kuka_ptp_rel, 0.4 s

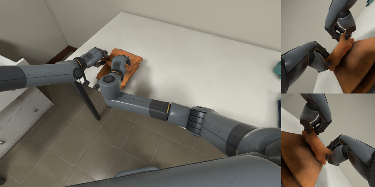R joints 36 12 -61 80 -38 -82 76, 635 -6 895, 52 -37 -77, 81 -5 58, 3, tips 17 43 120, 25 63 126, 6 63 126, -13 54 121. L joints 74 57 -100 93 111 19 -36, 693 91 894, 55 -32 -77, -42 70 -58, 3, tips 18 -42 121, 25 -62 125, 6 -61 126, -13 -54 121. Torso joints 659. Base. Head -9 56. Camera 120 -11 1401, 55 -9 -83, -16 -99 0

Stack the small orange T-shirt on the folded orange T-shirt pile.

R: PTP_REL {A1 -0.60, A2 -0.70, A3 -2.72, A4 -0.30, A5 -1.14, A6 -1.72, A7 2.23}
R: GRIP(0.0)
L: PTP_REL {A1 -2.21, A2 2.21, A3 -0.26, A4 2.72, A5 -1.99, A6 2.39, A7 -0.15}
L: GRIP(0.0)
SET_torso({t1 -1.1})
